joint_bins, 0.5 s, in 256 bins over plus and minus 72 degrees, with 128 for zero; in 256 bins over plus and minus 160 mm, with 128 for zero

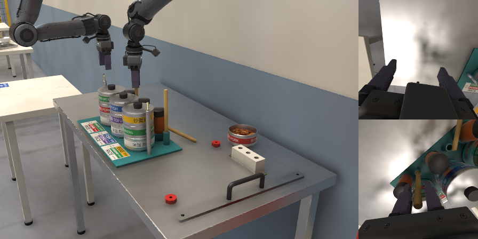R joints 76 20 -119 116 -65 -26 30, 277 -83 180, 0 0 -100, -44 -90 0, 30. L joints -29 -5 10 128 4 -99 -15, 257 296 179, 0 0 -100, 0 -100 0, 94. Torso joints 682. Base. Camera -196 -1390 583, 42 82 -38, 89 -46 0

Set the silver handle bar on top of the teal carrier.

149 133 133 149 119 143 148 82 128 128 128 128 128 128 128 255 127 128 128 128
